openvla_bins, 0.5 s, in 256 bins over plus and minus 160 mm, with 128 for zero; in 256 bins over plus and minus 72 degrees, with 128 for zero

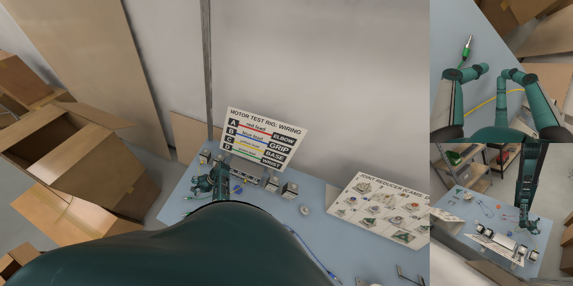R -121 241 859, -63 21 74, 15 -91 39, 18, tips 0 -35 152, 7 4 152, -7 4 152. Base. Camera 918, 0 -59 -81

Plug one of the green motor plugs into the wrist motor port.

123 168 130 101 113 114 26 128 128 128 128 128 128 128 128 128 128 128 128
